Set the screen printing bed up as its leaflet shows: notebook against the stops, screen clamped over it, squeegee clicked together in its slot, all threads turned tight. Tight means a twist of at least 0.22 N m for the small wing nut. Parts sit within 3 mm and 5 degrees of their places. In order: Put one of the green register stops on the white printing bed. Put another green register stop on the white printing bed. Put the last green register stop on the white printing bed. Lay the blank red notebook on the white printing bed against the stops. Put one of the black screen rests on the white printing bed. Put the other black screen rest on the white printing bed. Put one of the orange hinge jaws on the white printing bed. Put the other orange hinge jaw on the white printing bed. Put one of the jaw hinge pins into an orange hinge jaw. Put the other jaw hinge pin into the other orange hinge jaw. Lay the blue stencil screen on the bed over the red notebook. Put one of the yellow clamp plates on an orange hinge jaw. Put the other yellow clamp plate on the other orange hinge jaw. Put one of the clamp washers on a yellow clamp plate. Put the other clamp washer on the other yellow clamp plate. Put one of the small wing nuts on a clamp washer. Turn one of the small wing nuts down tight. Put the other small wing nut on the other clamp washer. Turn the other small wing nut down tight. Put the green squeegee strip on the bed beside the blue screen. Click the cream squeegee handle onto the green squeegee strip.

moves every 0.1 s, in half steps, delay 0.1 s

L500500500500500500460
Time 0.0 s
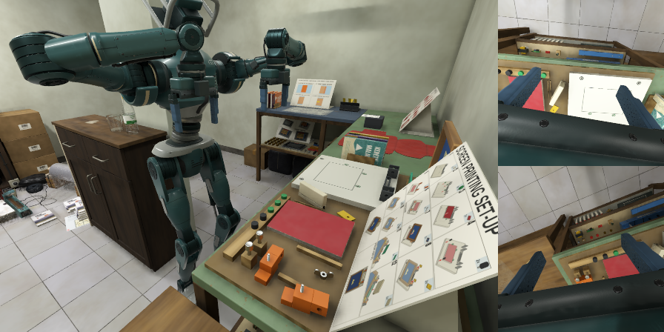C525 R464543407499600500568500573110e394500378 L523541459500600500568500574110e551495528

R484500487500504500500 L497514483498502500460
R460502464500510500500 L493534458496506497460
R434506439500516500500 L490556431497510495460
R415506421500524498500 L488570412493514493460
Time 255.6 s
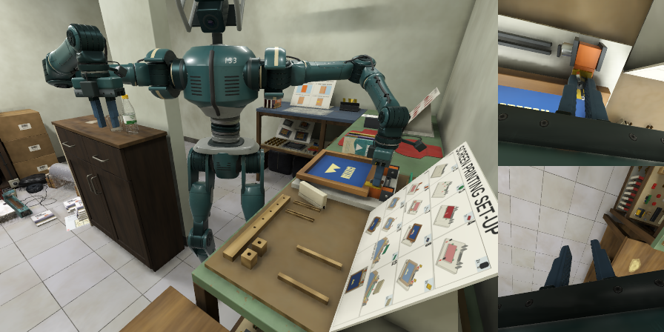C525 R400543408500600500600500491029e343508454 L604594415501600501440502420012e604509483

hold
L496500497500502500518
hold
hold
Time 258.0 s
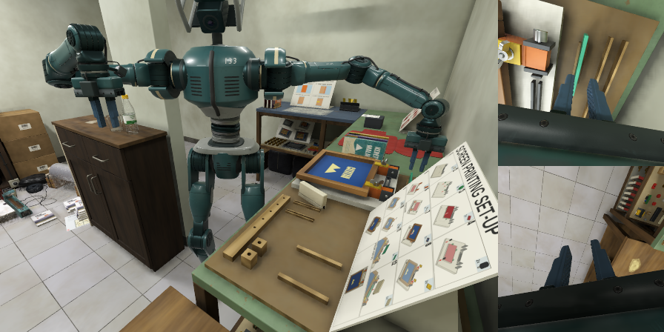C525 R400543408500600500600500491029e343508454 L651592439502600501582499443020e603510489

L500520502
L499540504
L497548506500500502500
L497546506
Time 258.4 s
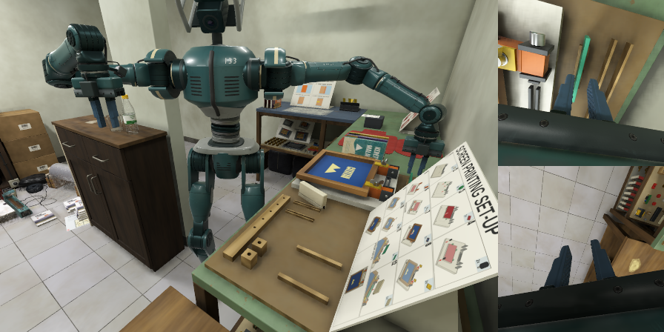C525 R400543408500600500600500491029e343508454 L651598439501600501582499442020e604510488

L499538504
L500526502
L500512500
L500504500
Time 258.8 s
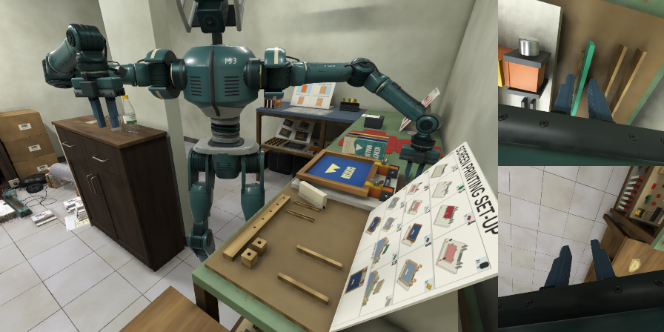C525 R400543408500600500600500491029e343508454 L651605440501600501582500442020e604512485

hold
L500500500500500500480
hold
hold
hold
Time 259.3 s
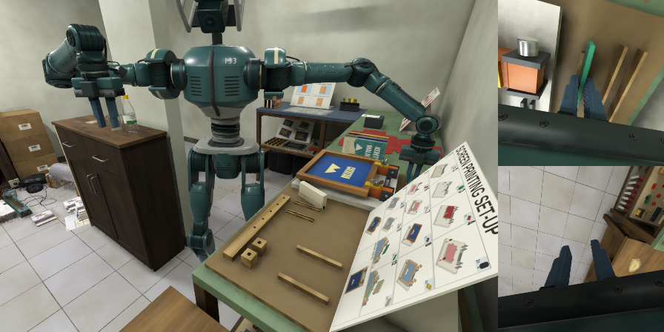C525 R400543408500600500600500491029e343508454 L651605440501600501582500442010e604512484

hold
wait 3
L500484500
L498464500
L488432498
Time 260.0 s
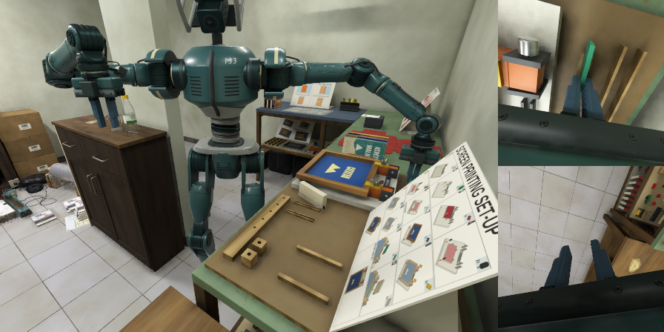C525 R400543408500600500600500491029e343508454 L651604440501600501582500442005e604511485

L475408493
L446412486
L415438478
L396478471e493490527
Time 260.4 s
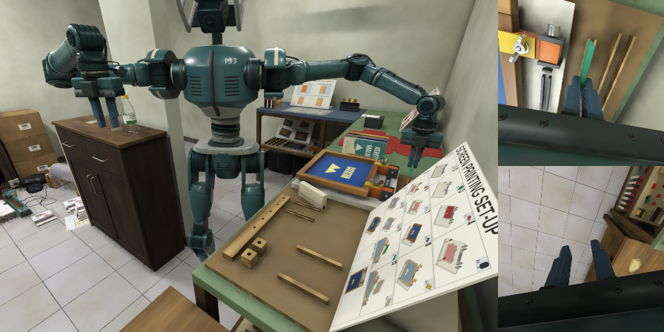C525 R400543408500600500600500491029e343508454 L647589439501600501582499443005e602507494

L398518471502500502500e499502506
L425548478
L461560491
L484542497
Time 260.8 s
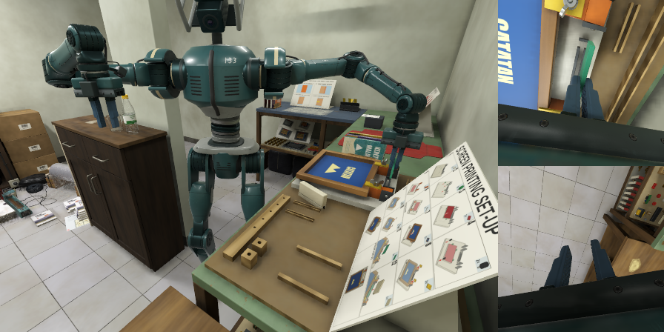C525 R400543408500600500600500491029e343508454 L627587433501600501582499442005e601505497

hold
hold
hold
L504508499511500508500
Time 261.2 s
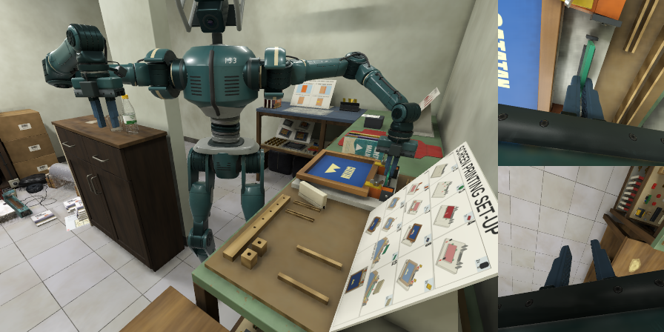C525 R400543408500600500600500491029e343508454 L624594432501600501582500442005e602506495

L507514497519500516500
L505514495516500511500
L502508498
L500504498
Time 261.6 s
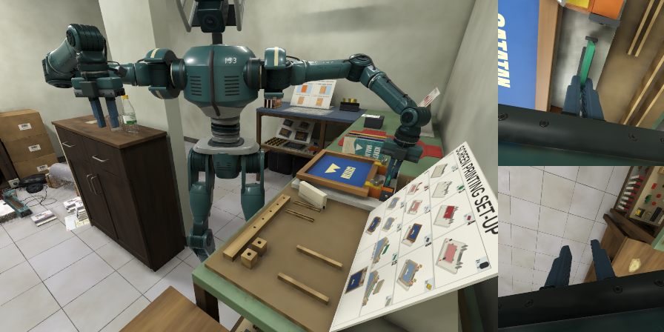C525 R400543408500600500600500491029e343508454 L624596432494599510581511443005e603508488

L501502496
hold
L501504496496500497500
L500506500489500492500
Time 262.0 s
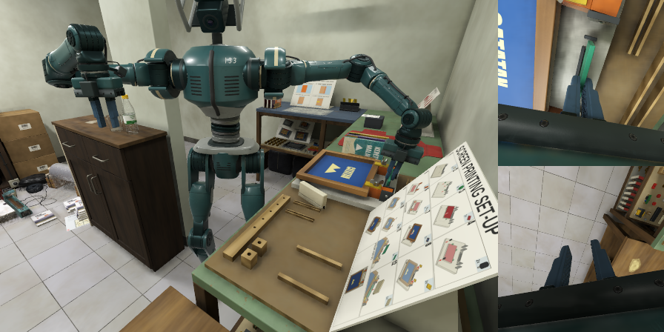C525 R400543408500600500600500491029e343508454 L625597431494599511581512443005e604508487

L500510502484500489500
L500514502487500492500
L500516502493500495500
L498510502496500497500
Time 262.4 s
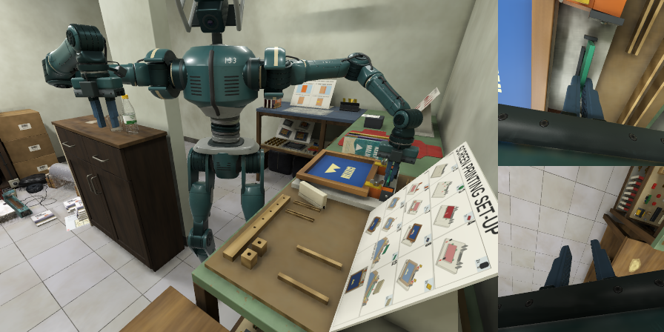C525 R400543408500600500600500491029e343508454 L624599431500600503582502442005e603507491

hold
hold
hold
L500502500500500500511
hold
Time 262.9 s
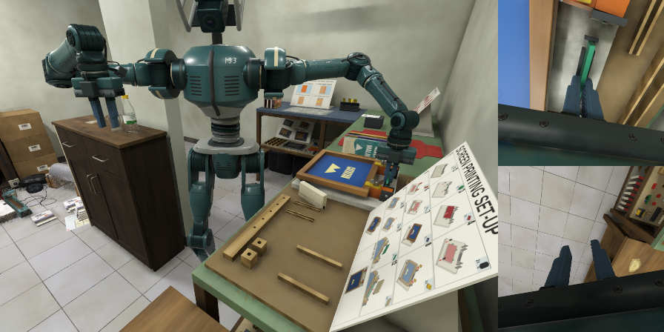C525 R400543408500600500600500491029e343508454 L624600431501600501582499442005e603507492

hold
hold
L500486500
L498464500500498500500
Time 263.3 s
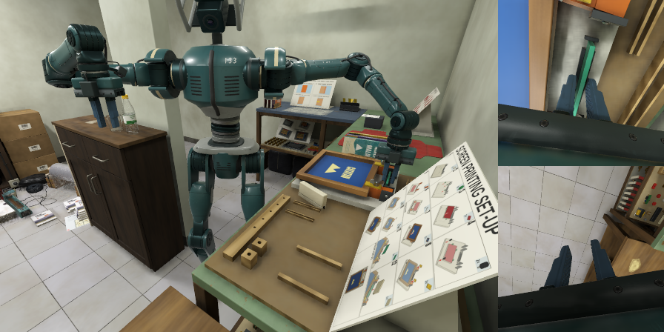C525 R400543408500600500600500491029e343508454 L624600431501600501582499442016e603507492

L472452495500486500524
L425456486502470500500e495492517
Re500496502 L390470480502454500500e498500510
L376482475500446500500
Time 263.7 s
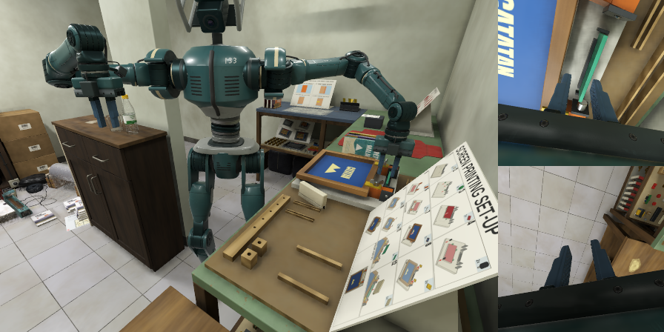C525 R400543408500600500600500491029e343509454 L617592430501600501588499452033e602505495

L377488473500442500500
L374492475502440502500
L376492475502440502500
L376490475500440500500
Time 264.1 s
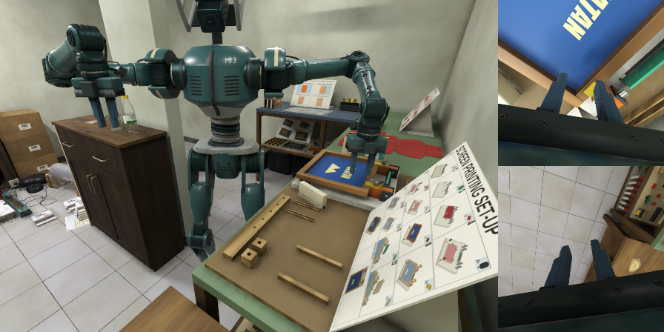C525 R400543408500600500600500491029e343508455 L591589424502600501600498491040e603506491

L376492475500442500500
L374492475500444500500
L392504478502452502500
L422524484500464502500
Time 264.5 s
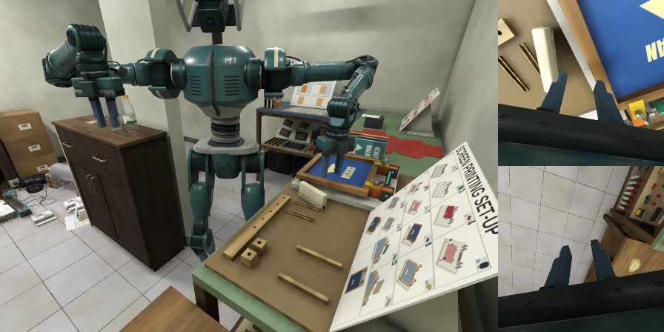C525 R400543408500600500600500491029e343508455 L567587419502600501596498528040e604510476

L453528491500478500500
L478516498500490500500
L496504499
hold
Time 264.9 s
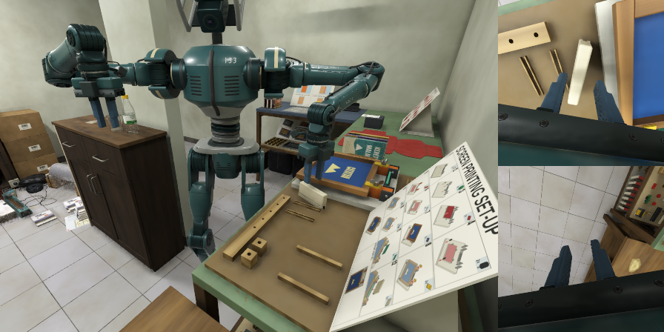C525 R400543408500600500600500491029e343508455 L552591415502600501587498549040e603514464

hold
hold
L501518496
L501536492
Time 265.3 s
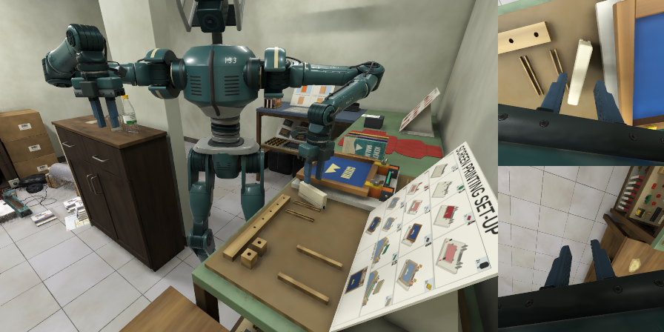C525 R400543408500600500600500491029e343508455 L552592415501600501587498550040e603514464

L502546490498500502500
L504544491
L501534496
L500524498
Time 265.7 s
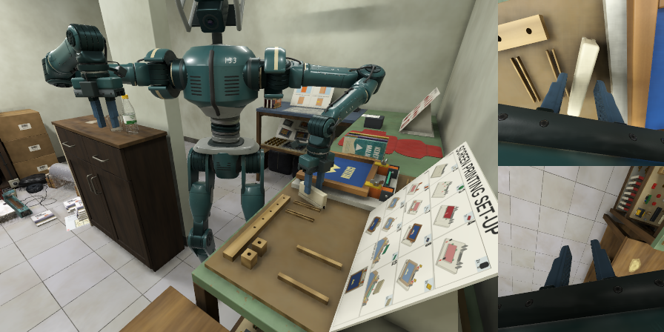C525 R400543408500600500600500491029e342508455 L553601414501600500587499550040e603517461

L500514500
L500504500
hold
L500498500500500500460
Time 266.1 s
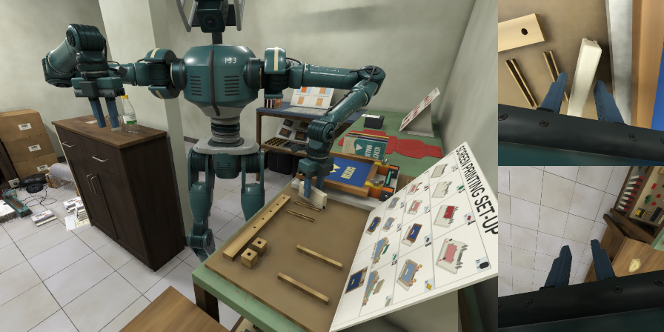C525 R400543408500600500600500491029e342508455 L553604414501600500587499549040e602518460

L500500500
hold
hold
hold
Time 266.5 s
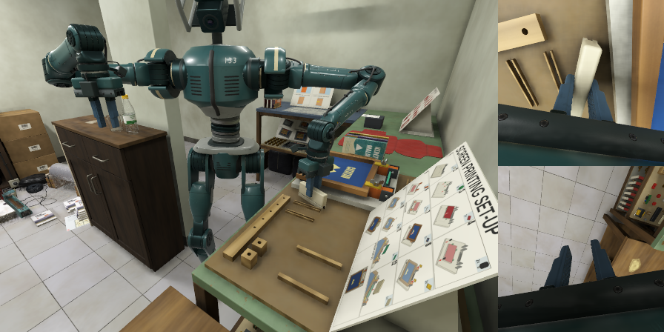C525 R400543408500600500600500491029e342508455 L552604413501600500587499549020e602518460

hold
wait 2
L502470500500504500500
L506436501500512500500
L520408504500524500500
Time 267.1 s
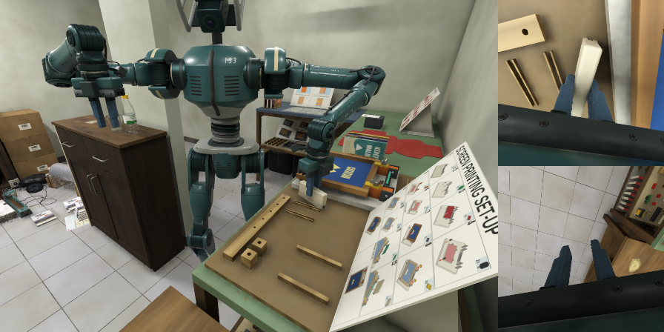C525 R400543408500600500600500491029e342508455 L553601413501600500587499549019e603517461

L539398509500536500500
L568408517500542500500e509474585
L592430521500546500500e502482598
L608458522500548500500e495486593
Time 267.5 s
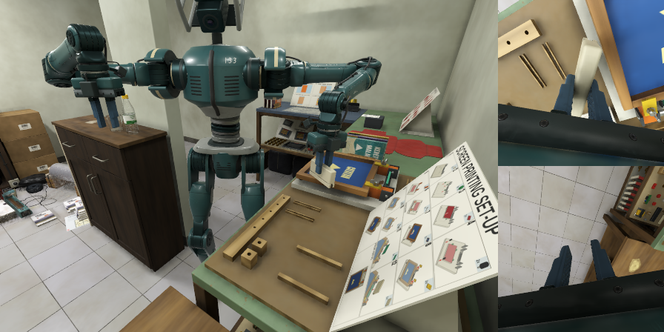C525 R400543408500600500600500491029e343508455 L559583415501600499595499531019e604511474

L618480524500548498500e491486582
L622492524500550498500
L624496525498550498500
L624502525498550498500
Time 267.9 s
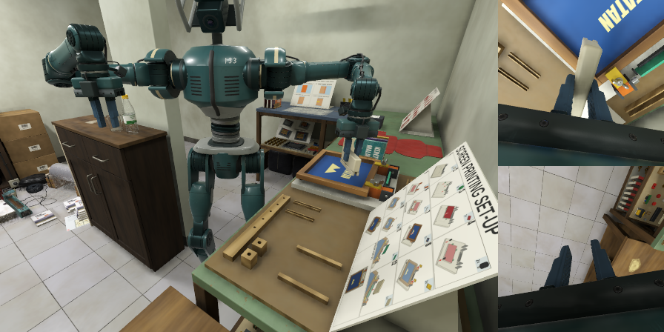C525 R400543408500600500600500491029e343508455 L582575420501600500600499496019e603508493

L622506524500548498500e492500531
L622514524500546498500
L612524520498540498500
L582544517500532498500
